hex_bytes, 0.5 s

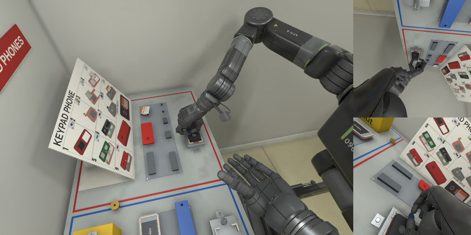R 32 568 426, -1 100 0, -98 -1 -20, 3, tips 17 33 106, 18 59 108, 7 43 69, -10 41 61, -21 40 55. L 88 344 168, -72 -17 67, -31 -79 -53, 96, tips 15 25 116, 21 -117 117, 4 -119 118, -13 -119 114, -27 -113 96. Base. Camera 1470, -2 74 67, 100 3 0

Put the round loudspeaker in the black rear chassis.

7FD707886800800800FF5800800800800800800800800800800800800800800800800800800800800800000800800800800800800800800800800800800800800800800800800
